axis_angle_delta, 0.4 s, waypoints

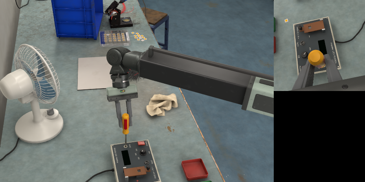R 749 -387 938, -2 47 -88, 100 3 -1, 25. Camera 903 559 1854, -16 -77 -62, -98 20 1

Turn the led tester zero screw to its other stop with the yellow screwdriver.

position: 0.1 0.0 0.0; rotation: -0.01 0.03 -1.00 1.5; gripper: 0.0
